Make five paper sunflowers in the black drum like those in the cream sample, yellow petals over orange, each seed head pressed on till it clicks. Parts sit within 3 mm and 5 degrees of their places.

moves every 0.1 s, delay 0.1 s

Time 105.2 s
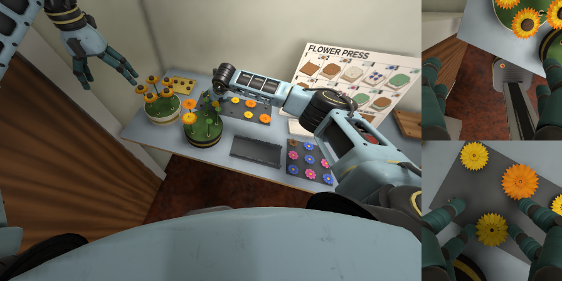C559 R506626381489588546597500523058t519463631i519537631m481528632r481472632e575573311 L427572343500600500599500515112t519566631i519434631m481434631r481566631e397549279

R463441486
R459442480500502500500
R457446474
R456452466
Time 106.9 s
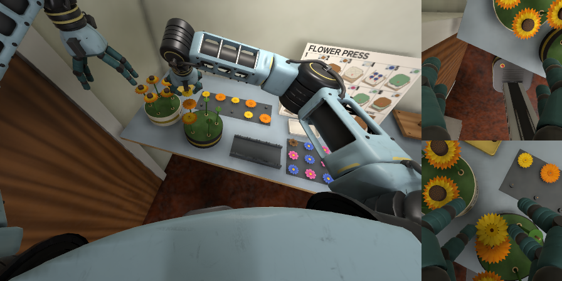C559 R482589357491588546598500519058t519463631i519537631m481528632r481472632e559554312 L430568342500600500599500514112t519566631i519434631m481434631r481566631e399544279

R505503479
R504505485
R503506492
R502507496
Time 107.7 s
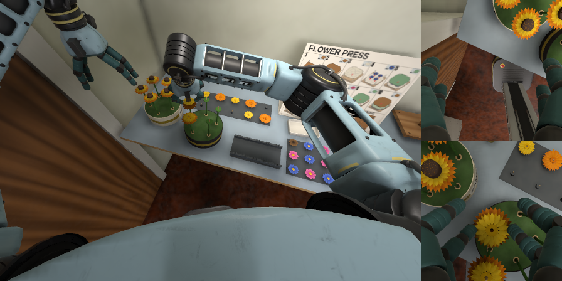C559 R483592351491588546598500519058t519463631i519537631m481528632r481472632e562556312 L430568342500600500599500514112t519566631i519434631m481434631r481566631e399544279

hold
hold
hold
Rm500508500r500492500
Rm500510501r500490501
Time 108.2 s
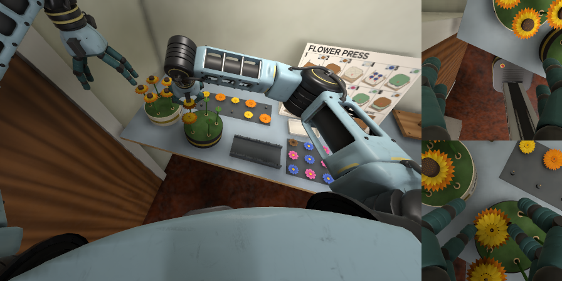C559 R483593351491588546598500519058t519463631i519537631m481528632r481472632e562557312 L430568342500600500599500514112t519566631i519434631m481434631r481566631e399544279

Rm500510501r500490501
Rm500508500r500492500
Rm500503499r500497499
hold
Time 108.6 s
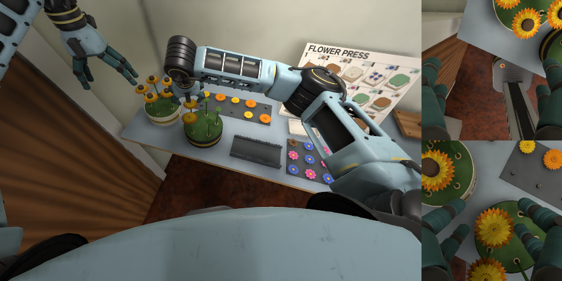C559 R483593351491588546598500519058t519463631i519537631m481538633r481462633e562557312 L430568342500600500599500514112t519566631i519434631m481434631r481566631e399544279

Rm500499499r500501499
Rm500499499r500501499
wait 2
R501494499t500496500i500504500m500504500r500496500
R502488500
R505483505501499500500
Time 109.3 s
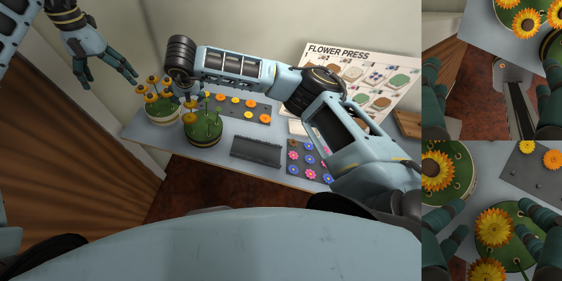C559 R483593351491588546598500519061t519461631i519538631m481538631r481462631e562557312 L430568342500600500599500514112t519566631i519434631m481434631r481566631e399544279

R509483512502499501500
R519492527503498501500
R528504542505496501500
R535514553506495501500
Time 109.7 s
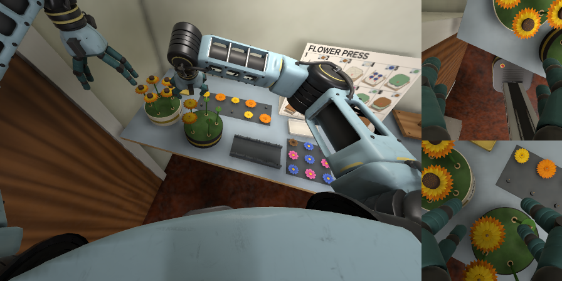C559 R486588356490587548598500520066t519459631i519541631m481541631r481459631e564554312 L430568342500600500599500514112t519566631i519434631m481434631r481566631e399544279

R538522557507495502500
R540529556508496502500
R540537552508497502500
R540543548507499502500
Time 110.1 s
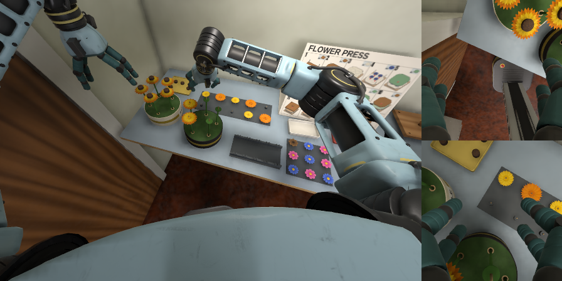C559 R495600376485584552596500526066t519459631i519541631m481541631r481459631e570561314 L427572343500600500599500515112t519566631i519434631m481434631r481566631e397549279

R539548545507499502500
R539550543507500502500
R538549541507500501500
R532541535506500501500
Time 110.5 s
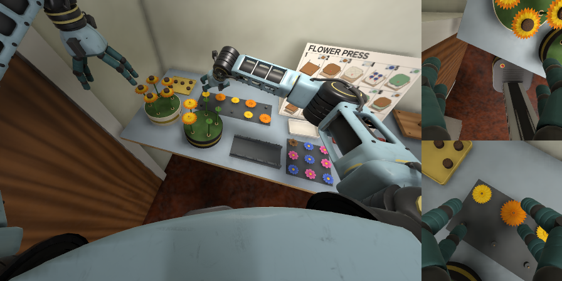C559 R506614391483580558596500527066t519459631i519541631m481541631r481459631e576568312 L427572343500600500599500515112t519566631i519434631m481434631r481566631e397549280

R525532526
R516520515503500501500
hold
hold
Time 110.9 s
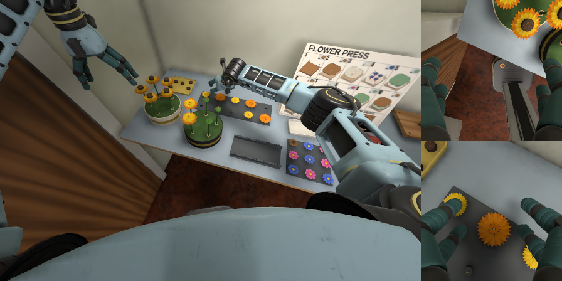C559 R514624400483577561596500527066t519459631i519541631m481541631r481459631e576572311 L427572343500600500599500515112t519566631i519434631m481434631r481566631e397549279

hold
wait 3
R500499499
R499499499
hold
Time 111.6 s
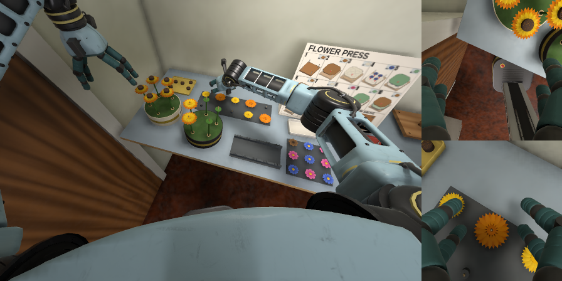C559 R514625400482577561596500527066t519459631i519541631m481541631r481459631e576573311 L427572343500600500599500515112t519566631i519434631m481434631r481566631e397549279

hold
hold
hold
R501505499
R501511499
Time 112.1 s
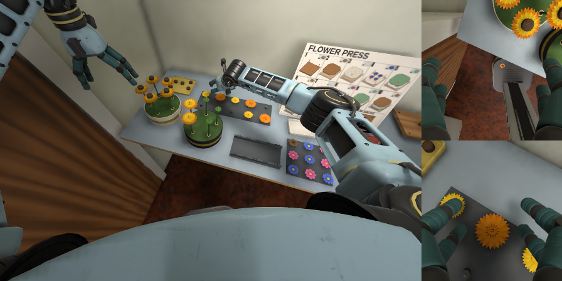C559 R514625400482577561596500527066t519459631i519541631m481541631r481459631e576573311 L427572343500600500599500515112t519566631i519434631m481434631r481566631e397549279

R501517499
R500520499
R500518498
R500515498
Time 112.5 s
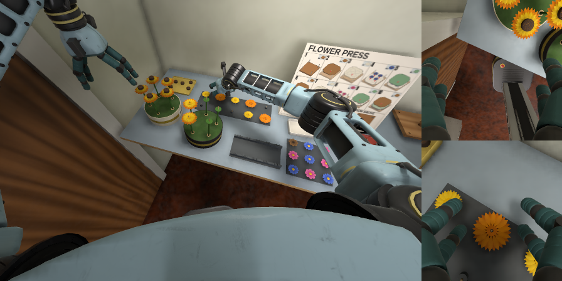C559 R514629400482577561596500527066t519459631i519541631m481541631r481459631e575574310 L427572343500600500599500515112t519566631i519434631m481434631r481566631e397549280

R501510499
R501507499
R501504499
hold
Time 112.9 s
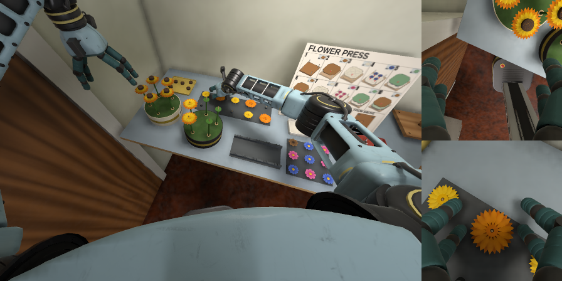C559 R514634400482577561596500527066t519459631i519541631m481541631r481459631e574576310 L427572343500600500599500515112t519566631i519434631m481434631r481566631e397549279

hold
hold
Rm500492500r500508500
Rm500490500r500510500
Rm500490500r500510500
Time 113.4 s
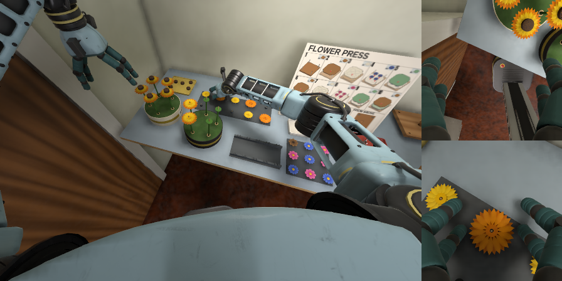C559 R514634400482577561596500527066t519459631i519541631m481540631r481460631e574576310 L427572343500600500599500515112t519566631i519434631m481434631r481566631e397549279

Rm500492500r500508500
Rm500490499r500510499
hold
hold
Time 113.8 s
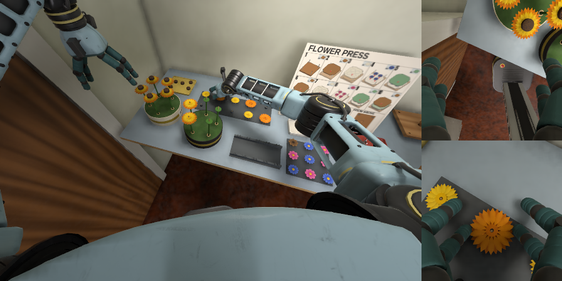C559 R514634400482577561596500527066t519459631i519541631m481534632r481466632e574576310 L427572343500600500599500515112t519566631i519434631m481434631r481566631e397549279

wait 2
R500495498
R500491498
R499482497500499500500
R497475495500497500500
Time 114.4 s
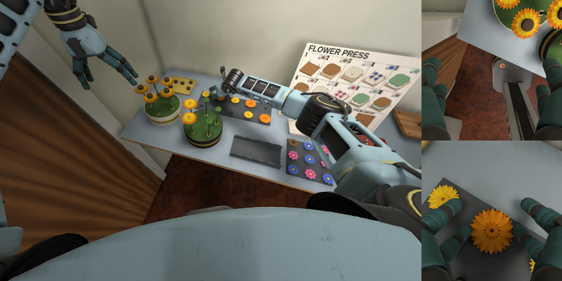C559 R514633400482577561596500527066t519459631i519541631m481534632r481466632e574576310 L427572343500600500599500515112t519566631i519434631m481434631r481566631e397549279

R490465487500491500500
R482458478500485500500
R475453469500480500500
R471449463500476500500
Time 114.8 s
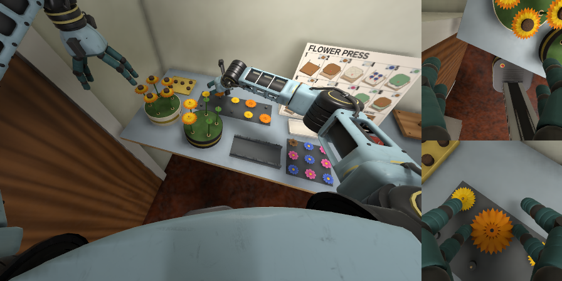C559 R510622396476577560593500537066t519459631i519541631m481534632r481466632e578572310 L427572343500600500599500515112t519566631i519434631m481434631r481566631e397549279

R469449460500474500500
R468451458500473500500
R467457456499473500500
R467463454499473500500
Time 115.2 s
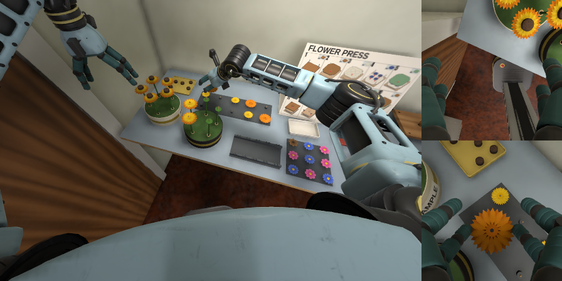C559 R500607384461577551579499561066t519459631i519541631m481534632r481466632e583567310 L427572343500600500599500515112t519566631i519434631m481434631r481566631e397549280

R466466453499473500500
R468470453499473500500
R473475460500477500500
R479481469500482500500
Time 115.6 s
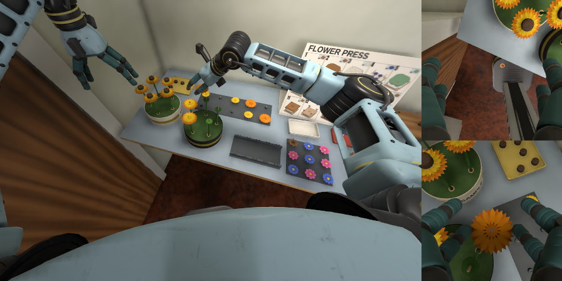C559 R489596369449577538559499581066t519459631i519541631m481534632r481466632e584563310 L427572343500600500599500515112t519566631i519434631m481434631r481566631e397549280

R487488480
R493494489499494500500
hold
hold
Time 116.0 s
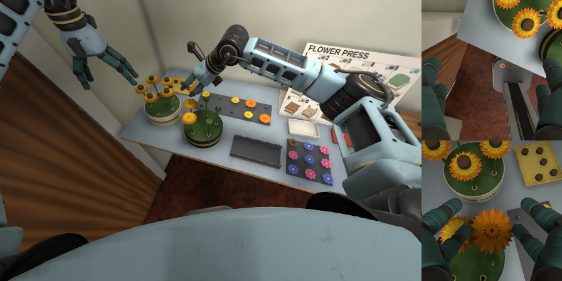C559 R485592363445577531549499587066t519459631i519541631m481534632r481466632e583562311 L427572343500600500599500515112t519566631i519434631m481434631r481566631e397549280

hold
hold
R510499494500500501500
R518499490
R525500487
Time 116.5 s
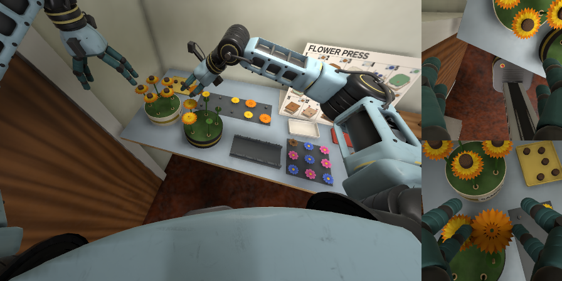C559 R489588360445577532549500587066t519459631i519541631m481534632r481466632e586558307 L430568342500600500599500514112t519566631i519434631m481434631r481566631e399544279

R527502486
R522504488
R515505491
R508506495
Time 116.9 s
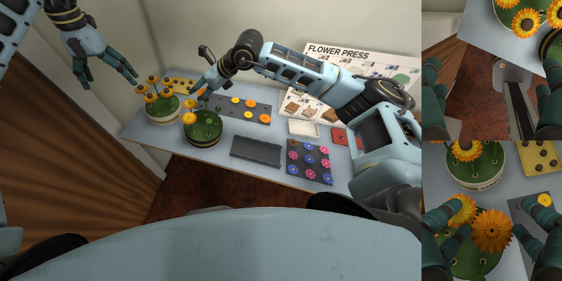C559 R494593358444577531548500588066t519459631i519541631m481534632r481466632e591563307 L427572343500600500599500515112t519566631i519434631m481434631r481566631e397549280

R504507497
R502508498
R501508499
R500509499
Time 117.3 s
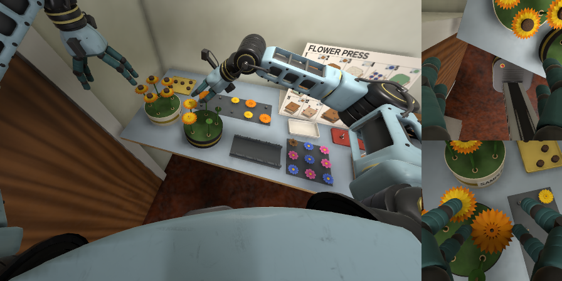C559 R495595357444577531548500588066t519459631i519541631m481534632r481466632e594564306 L427572343500600500599500515112t519566631i519434631m481434631r481566631e397549280

R499509500
R498508500
R497506500
R498504499
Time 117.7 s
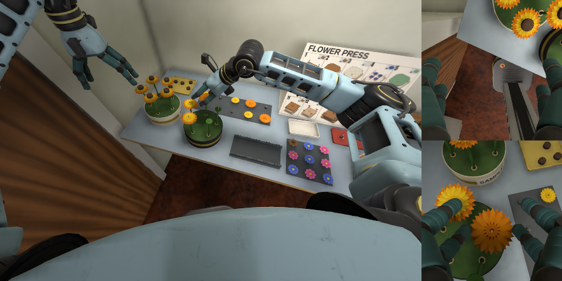C559 R495598358444577531548500588066t519459631i519541631m481534632r481466632e593565306 L427572343500600500599500515112t519566631i519434631m481434631r481566631e397549280

hold
hold
hold
Rm500507500r500492500
Rm500510500r500490500
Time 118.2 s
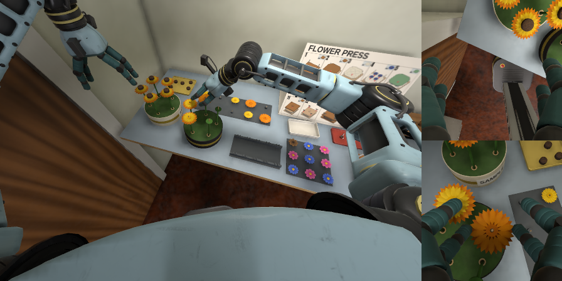C559 R494599358444577531548500588066t519459631i519541631m481534632r481466632e593565306 L427572343500600500599500515112t519566631i519434631m481434631r481566631e397549280

Rm500510500r500490500
Rr500492499
Rm500501499r500498499
Rm500499499r500501499
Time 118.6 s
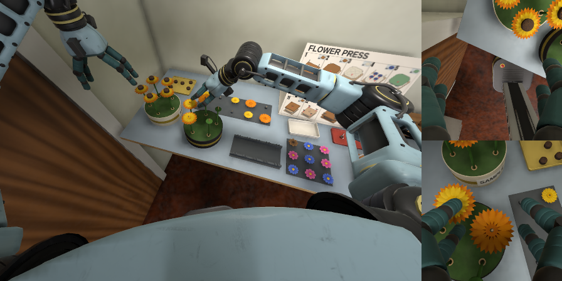C559 R494599358444577531548500588066t519459631i519541631m481543632r481457632e593565306 L427572343500600500599500515112t519566631i519434631m481434631r481566631e397549280

Rm500498499r500503500
hold
Rm500499500
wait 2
R500495499t500502500i500497500m500497500r500503500
R500490500t500508499i500488499m500488499r500512499
R499484504501502500500t500503500i500496500m500495500r500504500
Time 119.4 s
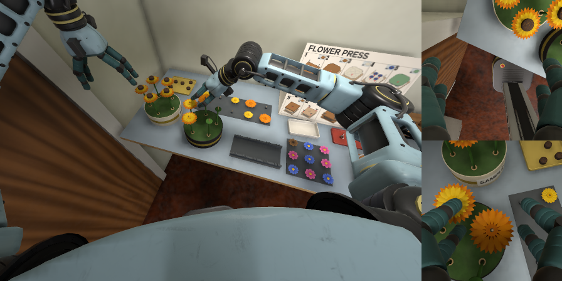C559 R494599358444577531548500588066t519459631i519541631m481541631r481459631e593565306 L427572343500600500599500515112t519566631i519434631m481434631r481566631e397549280

R498480511501504501500t500510499i500485498m500485498r500515498
R495484526501508501500t500499500i500503500m500503500r500498500
R491492542501512502500
R489502555502516502500t500496501i500507501m500507501
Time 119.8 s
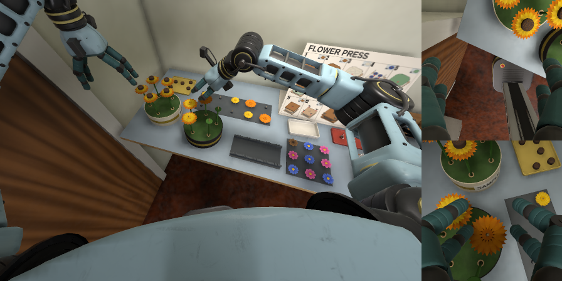C559 R494594361445576533551500586047t519467630i519530630m481530630r481470630e591563307 L427572343500600500599500515112t519566631i519434631m481434631r481566631e397549280

R489510561503518502500
R493522560504521502500
R499533555504522503500
R505545549504524503500
